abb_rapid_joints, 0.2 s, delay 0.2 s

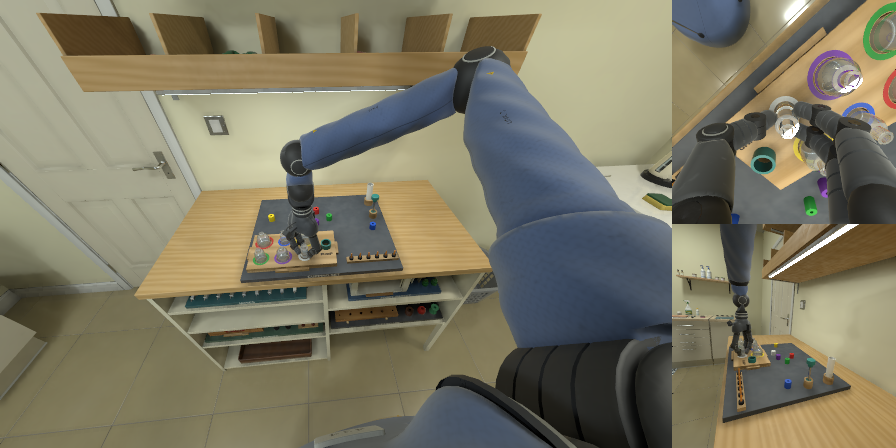R joints 108 32 -118 115 -65 5 138, 686 -117 67, 2 4 -100, 84 53 3, 19, tips 0 -21 176, 15 22 178, -15 19 178. Torso joints 712. Base. Head -20 41. Camera 136 -34 676, 70 -26 -66, -34 -94 0
MoveAbsJ [107.5,31.7,-118.2,114.7,-65.0,5.1,138.4], vmax, fine, tool0;
g_MoveTo 19.0;
Set_thumb [0.0,-21.2,176.4];
Set_index [15.2,21.6,178.1];
Set_middle [-15.2,19.1,177.6];
Set_torso [712.4];
Set_base [0.0,0.0,0.0];
Set_head [-20.2,41.1];

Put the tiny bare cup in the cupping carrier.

MoveAbsJ [107.1,31.6,-118.5,114.5,-64.5,4.6,138.3], vmax, fine, tool0;
g_MoveTo 4.0;
Set_thumb [0.0,-10.2,172.4];
Set_index [15.2,12.4,175.2];
Set_middle [-15.2,11.4,174.8];
Set_torso [711.5];
Set_base [-0.1,0.0,0.0];
